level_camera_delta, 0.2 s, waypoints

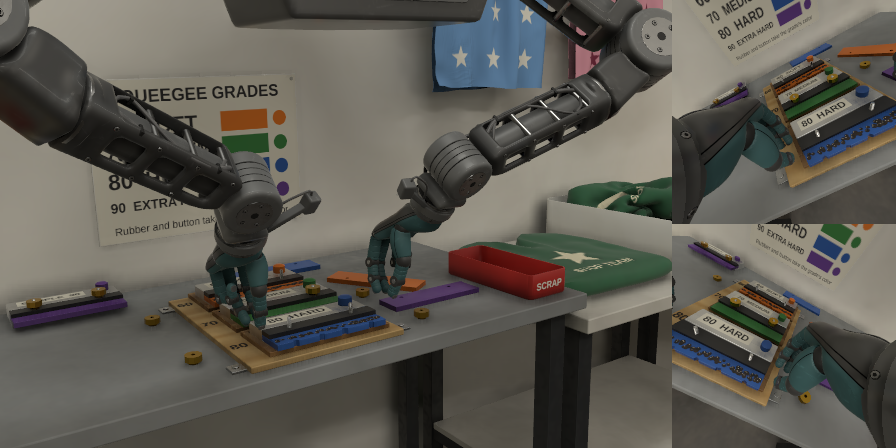R 68 319 1036, -14 99 -9, -52 0 86, 13, tips 15 33 124, 24 61 125, 7 61 125, -10 40 66. L -122 320 922, 14 99 9, 52 0 -86, 13, tips 15 -33 124, 23 -61 126, 6 -61 126, -10 -40 66. Base. Camera 1236, -1 21 98, 100 3 0

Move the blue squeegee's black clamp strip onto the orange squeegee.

R499527500500500500499t500500501i500500500m500500500r500500500 L501527500500501500501t500500500i500500500m500500500r500500499 B500500500
